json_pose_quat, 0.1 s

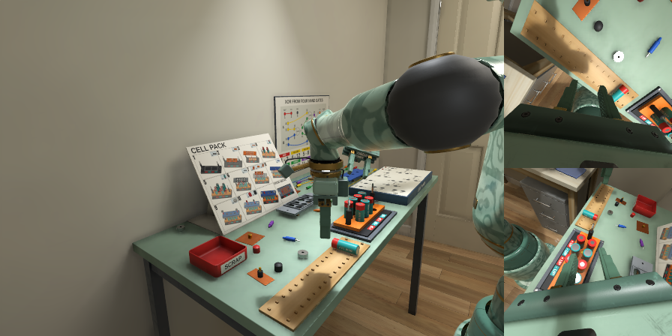R 453 -70 155, -12 77 -63, 86 39 32, 39. L 425 296 117, -1 0 -100, 35 -94 0, 39. Base. Camera 223 840 388, 57 -79 -22, -82 -57 -5
{"right": {"position": [0.453, -0.070, 0.155], "rotation": [0.260, -0.429, -0.793, -0.345], "gripper": 0.039}, "left": {"position": [0.425, 0.296, 0.117], "rotation": [0.001, -0.984, -0.176, 0.003], "gripper": 0.039}, "base": [0.000, 0.000, 0.000]}

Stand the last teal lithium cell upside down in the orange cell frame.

{"right": {"position": [0.455, -0.062, 0.171], "rotation": [0.179, -0.446, -0.799, -0.361]}, "left": {"position": [0.425, 0.258, 0.107], "rotation": [-0.003, -0.995, -0.098, 0.004]}}
